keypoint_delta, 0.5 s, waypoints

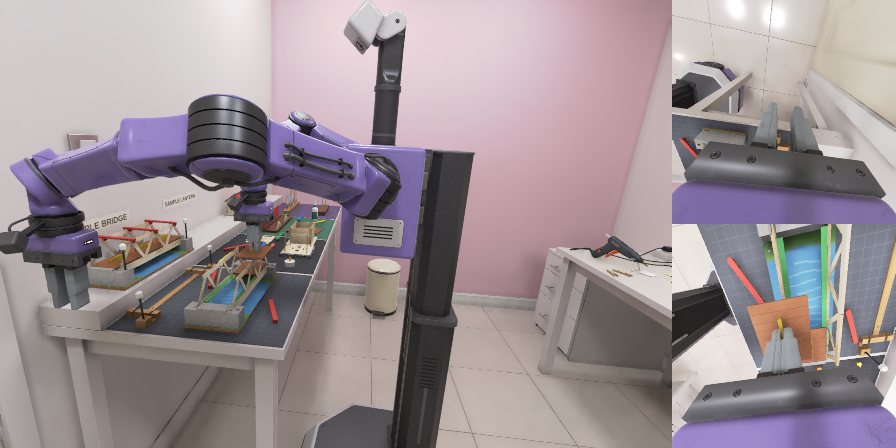R -208 289 837, 1 100 1, -100 1 9, 3. L -444 287 505, 0 100 0, -100 0 10, 21. Base. Camera 449, 1 25 97, 100 -5 0

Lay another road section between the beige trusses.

R442516403493501498502500498 L500500500500500500500500500
